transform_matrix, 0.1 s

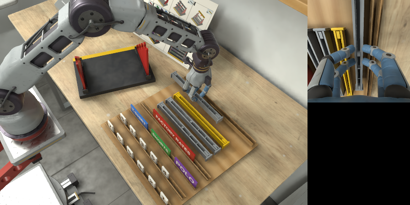R 871 -312 55, -1 0 -100, 100 -3 -1, 13, tips 19 -15 146, 18 15 146, -18 15 146, -18 -15 145. Base. Camera 332 -745 900, 36 47 -80, 79 -61 0
matrix: 0.029 1.000 -0.006 0.871 1.000 -0.029 0.003 -0.312 0.003 -0.006 -1.000 0.055; gripper: 0.013; thumb: 0.019 -0.015 0.146; index: 0.018 0.015 0.146; middle: -0.018 0.015 0.146; ring: -0.018 -0.015 0.145
base: 0.000 0.000 0.000

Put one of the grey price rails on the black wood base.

matrix: 0.159 0.987 -0.005 0.864 0.987 -0.159 0.004 -0.291 0.003 -0.006 -1.000 0.097; gripper: 0.000; thumb: 0.019 0.007 0.135; index: 0.018 -0.018 0.127; middle: -0.018 -0.018 0.127; ring: -0.018 0.016 0.128
